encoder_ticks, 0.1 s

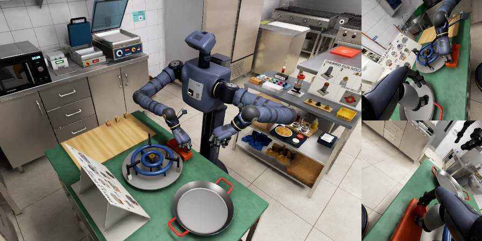R joints 72 4 -82 96 75 -60 0, 385 188 923, -4 2 -100, 1 100 2, 25, tips 16 24 124, 24 64 125, 5 66 125, -10 43 56, -22 42 51. L joints 98 99 -76 112 116 -78 -29, 388 417 1098, 1 0 -100, -71 71 -1, 27, tips 14 -26 124, 24 -67 125, 6 -68 125, -10 -40 66, -21 -40 59. Torso joints 678. Base. Camera 1079 863 1819, -57 -58 -59, -72 69 2
2867,2093,1111,3137,2902,1367,2052,25,16,24,124,24,64,125,5,66,125,-10,43,56,-22,42,51,3168,3169,1181,3318,3364,1157,1718,27,14,-26,124,24,-67,125,6,-68,125,-10,-40,66,-21,-40,59,678,0,0,2048

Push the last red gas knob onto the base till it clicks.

2864,2094,1110,3137,2899,1370,2050,11,18,49,116,22,49,120,5,55,121,-11,43,55,-22,42,51,3168,3169,1182,3318,3364,1156,1718,26,15,-25,124,24,-67,125,6,-68,125,-10,-41,66,-21,-40,59,678,0,0,2048
